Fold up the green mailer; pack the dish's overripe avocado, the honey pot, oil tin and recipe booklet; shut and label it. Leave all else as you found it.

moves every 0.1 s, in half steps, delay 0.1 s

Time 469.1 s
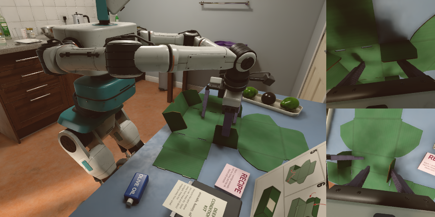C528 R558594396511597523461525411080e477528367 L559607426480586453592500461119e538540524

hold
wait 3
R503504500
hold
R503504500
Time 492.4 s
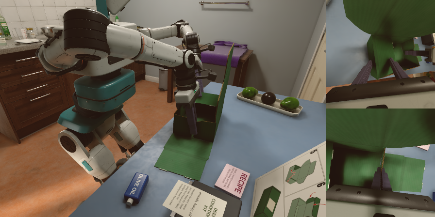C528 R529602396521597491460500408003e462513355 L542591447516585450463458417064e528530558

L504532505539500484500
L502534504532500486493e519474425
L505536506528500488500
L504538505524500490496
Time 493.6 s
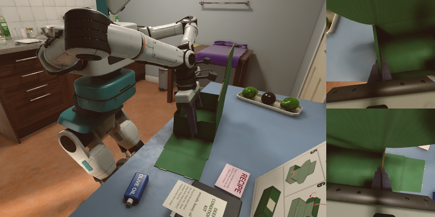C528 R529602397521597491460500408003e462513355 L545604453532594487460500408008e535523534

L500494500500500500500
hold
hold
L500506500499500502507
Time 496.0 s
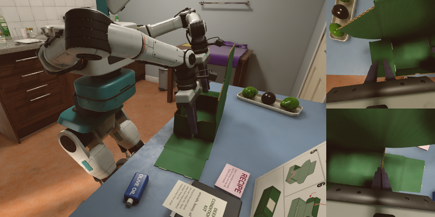C528 R529602397521597491460500409002e462513355 L550585454525597497460508409020e533514531

L502526501
hold
hold
L502500501
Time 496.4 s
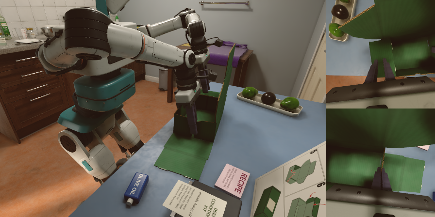C528 R529602397521597491460500409002e462513355 L550585454526597496460507409020e534515532

L500478503499500502540
L500474507484498506540
L498486513466498510540
L499500522449498513540
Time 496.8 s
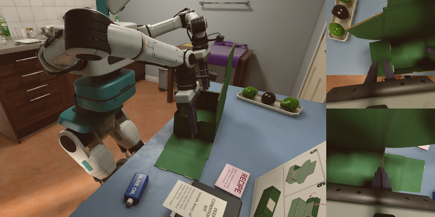C528 R529602396521597491460500408002e462513355 L550581455522597488460498408021e533515535

L498502523437498516540e450566649
L495504521433498518531e431568645
L493512513438498517500e431566610
L490530490460498511500
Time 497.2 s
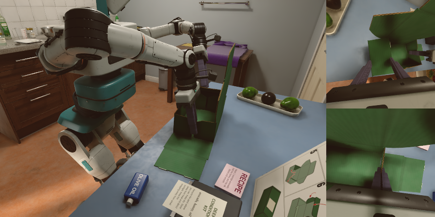C528 R529602397521597491460500409002e462513355 L549582460512584446465453419079e523528565

L485544470482500504500
L478536455
L474528444
L482506453
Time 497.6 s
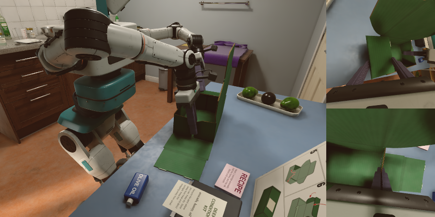C528 R529602396521597491460500408003e462513355 L545589453509576436467442426083e520534570

L482506463503500500489
L489514477519500494500
L495518489536500484481
L501520498544500480500e539454415
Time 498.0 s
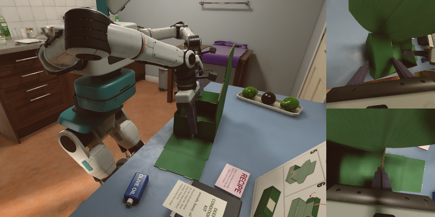C528 R529602396521597491460500408002e462513355 L542592447512582444465451420075e526532561

L502518501541500480490
L504522505536498484500
L503528502529500487494
L504534505527500487500
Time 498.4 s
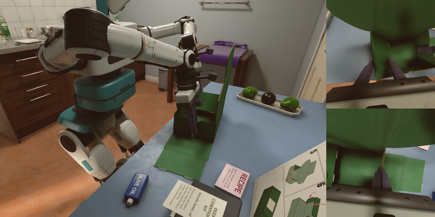C528 R529602396521597491460500408002e462513355 L543596447524592470461482410050e533524543

L504536505523500489496
L504534505517500493500
L503532507512500497479
L506520512507500497500
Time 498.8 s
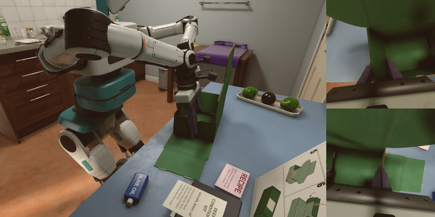C528 R529602396521597491460500408002e462513355 L544603449531594486460499408037e536523531

L503510510500502500490
L506502516500500500474
L506498516
L504494508
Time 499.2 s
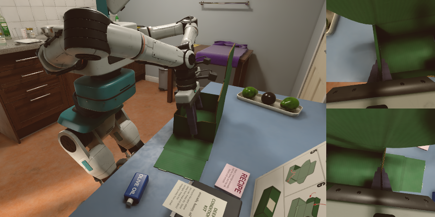C528 R529602396521597491460500408003e462513355 L545604452532594487460500408008e536524533

L502492504
hold
hold
L501496498
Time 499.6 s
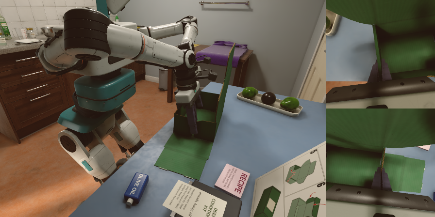C528 R529602397521597492460501408002e462513355 L545603453532594488460502408008e535523533

hold
R500504497497500500522 L498498499497500500507
L498498499
hold
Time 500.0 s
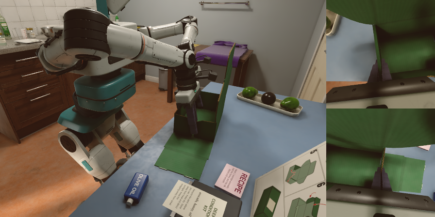C528 R529602397521597492460501408002e462513355 L545603453532594488460502408008e535523533

hold
R500500500
R500498500
R500494500
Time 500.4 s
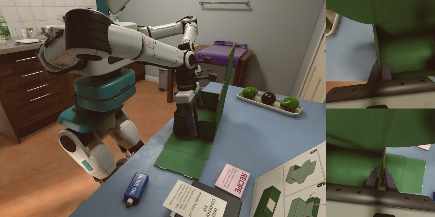C528 R529603397521597491460500408024e462513355 L545603453532594487460501408009e535523534

R499468502
R498438503
R497410510503500500500e479458505
R502400524507500500497
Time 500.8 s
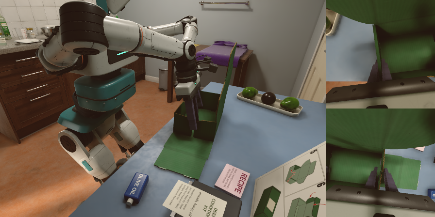C528 R529593397521597491460500408024e460510355 L545603453532594487460501408009e535523534

R526430560517498497500
R550470595527498497500
R563492612532498496500e549520535
R565492615533498495497 L500502500
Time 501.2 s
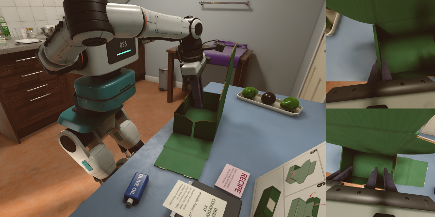C528 R536581412522597506461514409021e462506359 L545603453532594487460501408009e535523534

R562492616533498492500 L500508500
R562494616535498493497 L500516500
R563494614535498493500 L500516500
R561498608532498493497 L500518503
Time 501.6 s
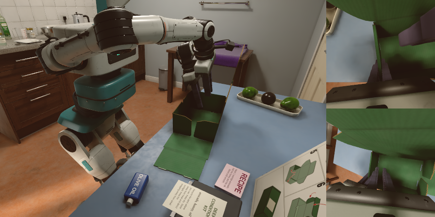C528 R549579437526592530463538415015e473513368 L545604452532594486460500408009e536524534

R544516573523498495500e528534530
R523532534512500497497e512524511
R509532509 Le500500500
R503524502501500498497
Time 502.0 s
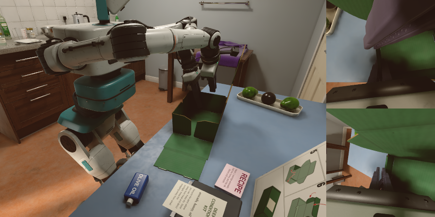C528 R556582450528586542465550421009e480520375 L545604452532594486460500408009e536524534

R501518498
R501518498500500500497
R501522498
R501524498
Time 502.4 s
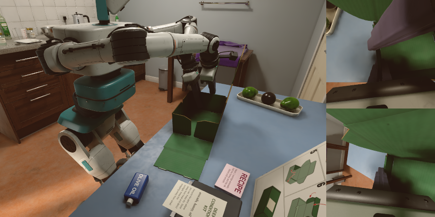C528 R556585451528586543465551421000e480522374 L545604452532594486460500408009e535523534

hold
hold
hold
hold
R499496494
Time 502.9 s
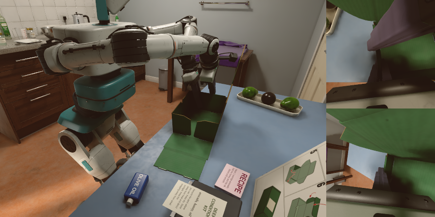C528 R556586451529585543465551422000e480523374 L545604452532594486460500408009e535523534

R499480494
R495478487
R491490481
R495508487
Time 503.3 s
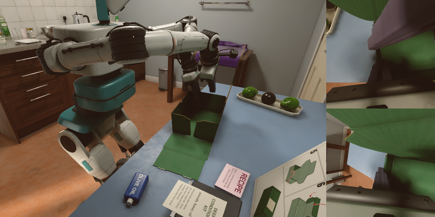C528 R555583449528586542465550421000e479521373 L545605452532594486459500409009e535523534

R501516496
R503520500
R502518501
R501524498
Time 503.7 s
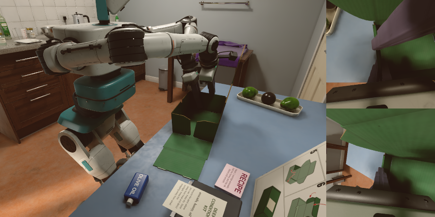C528 R555584448528586543465551421000e478522372 L545605452532594486459500409009e535523534

R501530498
R501530498
hold
hold
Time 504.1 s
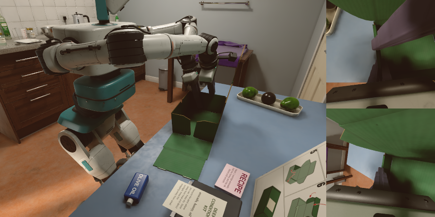C528 R555585448529585544466552422000e478523371 L545605452532594486459500409009e535523534

hold
R501516498 L498510503502500501490
R501506498 L496506502
R501506498 L496504502
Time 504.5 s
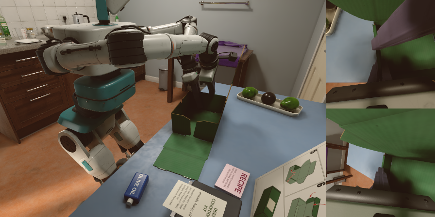C528 R555585448528586543465551421000e478523371 L545605452532594486459500409009e535523534

R501506498 L496504502502500501510
hold
hold
hold
hold
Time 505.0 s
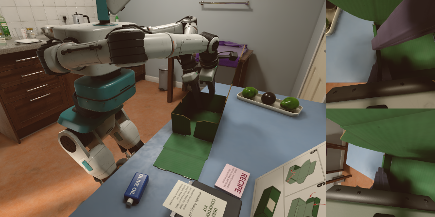C528 R555584448528586543465551421000e478522372 L545605452532594486459500409016e535523534

L500502500502500501491
hold
R501514498
R501520498
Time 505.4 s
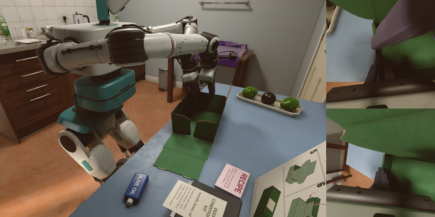C528 R555584448528586543465551421000e478522372 L545605452531594487459501409019e535523533

R501526498497502500500
R501530498
R501532498
hold
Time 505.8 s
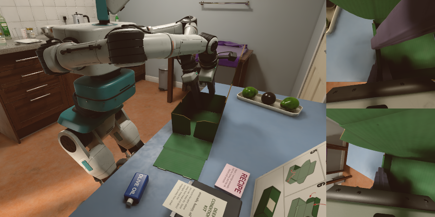C528 R555585448529586543465551421000e478522371 L545605452531594487459501409010e535523533

hold
hold
R500516497
R500504497 L501502498500500500500
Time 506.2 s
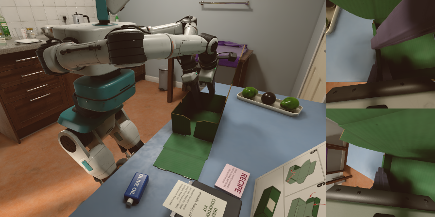C528 R555585448529585543465551422000e478523371 L545605452531594486459500409010e535523533

R501502498
L501500498500500500514
R501504498500500500500
hold
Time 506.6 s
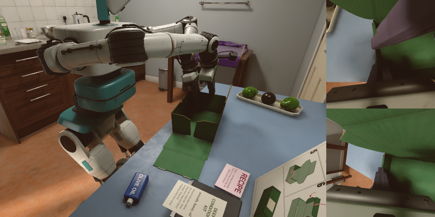C528 R555584448528586542465550421000e478522372 L545605452531594486459500409010e535523533

hold
hold
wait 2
L502486501
L503474502
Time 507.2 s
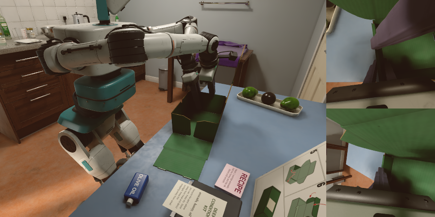C528 R555584448528586542465551421000e478522371 L545605452531594486459500409024e535523533

L500480503
R500502497499502502510 L500494503500500500494
R497480493499506502506 L502500501
R492456484499514504516
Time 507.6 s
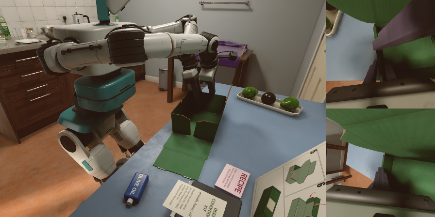C528 R555584448528586542464550421000e478522371 L545601452531594486459500409024e535522534

R476462461497534510500e473448483
R460486439496554519525e463442476 L500500500501500498494
R455498426496564522500e460446476
R453502425496566522523e463450483 L500502500500500500496
